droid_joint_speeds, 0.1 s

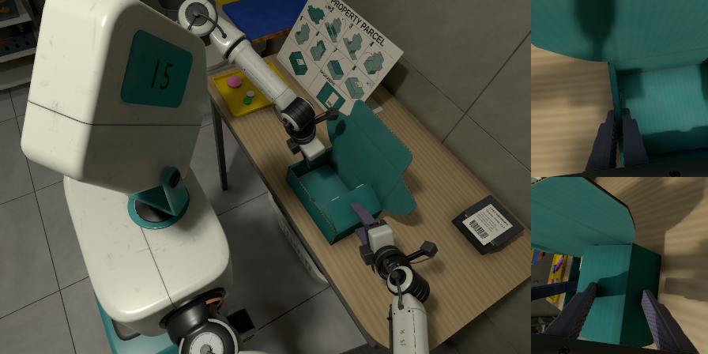R joints 96 64 -107 110 -56 31 32, 506 -122 85, 32 75 -58, 0 -61 -79, 70. L joints 121 24 -123 105 -85 60 76, 507 105 61, 31 0 -95, 0 -100 0, 9. Torso joints 282. Base. Camera 73 -311 891, 30 44 -85, 87 -49 5

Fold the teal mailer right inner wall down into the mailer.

[0.71, -0.42, -0.70, 0.14, -0.84, -0.03, 0.97, 0.46, 0.01, -0.02, 0.01, 0.00, 0.01, 0.01, 0.01, 0.95, -0.003, 0.000, 0.000, 0.00]
